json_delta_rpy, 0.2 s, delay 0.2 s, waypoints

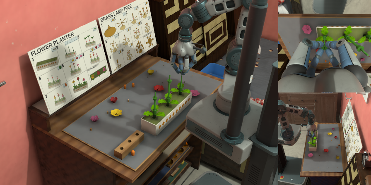R 358 -12 210, 0 0 -100, 55 84 0, 16, tips 0 -18 157, 17 0 157, 0 17 157, -18 0 157. Camera -588 1130 1089, 61 -56 -57, -67 -74 1

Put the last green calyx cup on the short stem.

{"arm": {"position": {"x": 0.2, "y": 0.3, "z": -10.0}, "rotation": {"roll": -0.2, "pitch": 0.1, "yaw": 0.0}, "grip": 0.09, "thumb": {"thumb_x": 0.0, "thumb_y": 0.8, "thumb_z": 0.3}, "index": {"index_x": -1.1, "index_y": 0.0, "index_z": 0.2}, "middle": {"middle_x": 0.0, "middle_y": -1.3, "middle_z": 0.5}, "ring": {"ring_x": 1.9, "ring_y": 0.0, "ring_z": 0.3}}}
